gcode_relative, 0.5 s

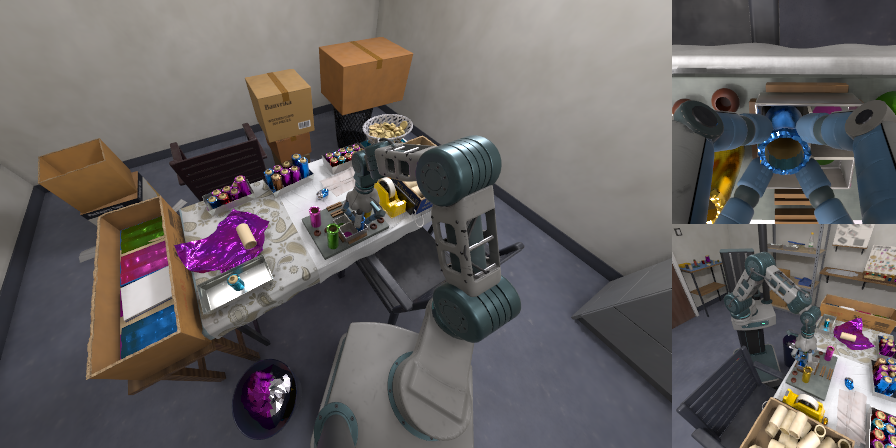R 515 262 101, -1 0 -100, -6 100 0, 33, tips 0 -26 156, 26 0 157, 0 26 157, -26 0 157. Base. Head 19 54. Camera 9 186 765, 56 19 -81, 32 -95 0

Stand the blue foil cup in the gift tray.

G91 G1 X0.2 Y-0.5 Z-10.6 A0.0 B0.0 C0.0 S18.0
M100 (thumb) 0.0 -7.0 2.7
M100 (index) 10.6 0.0 4.7
M100 (middle) 0.0 10.4 5.6
M100 (ring) -9.6 0.0 4.9
